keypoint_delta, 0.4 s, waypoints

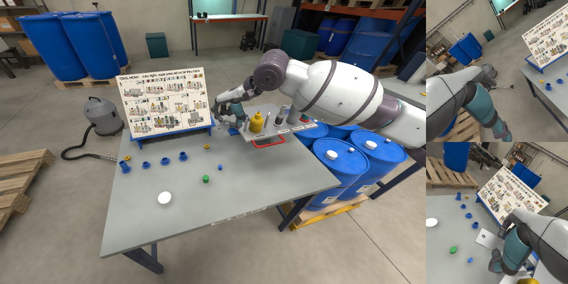R 53 380 496, -2 100 -4, -73 1 68, 21, tips 24 29 134, 26 85 136, 9 56 79. L -649 213 267, 0 100 1, 25 1 -97, 119, tips 21 14 152, 30 -130 154, 6 -130 154. Base. Head -14 44. Camera 647, 0 69 72, 100 0 0

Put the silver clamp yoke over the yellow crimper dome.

R630481588475500504517501497t501518493i502483493m500500501 L500500500500500500500501500t500500500 B500500500
